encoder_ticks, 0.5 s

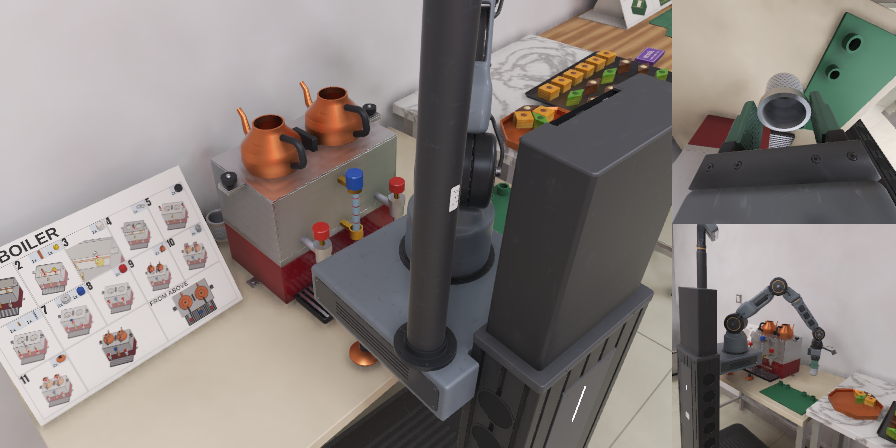R joints 49 40 101 0 39 10, 370 -354 897, 0 0 -100, -85 -52 0, 58. Torso joints 544. Base. Camera -422 564 1604, 63 -45 -63, -61 -79 -5
2603,2505,3194,2047,2492,2160,58,544,0,0,2048

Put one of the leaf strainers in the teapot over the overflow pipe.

2518,2269,3292,2049,2632,2130,48,544,0,0,2048
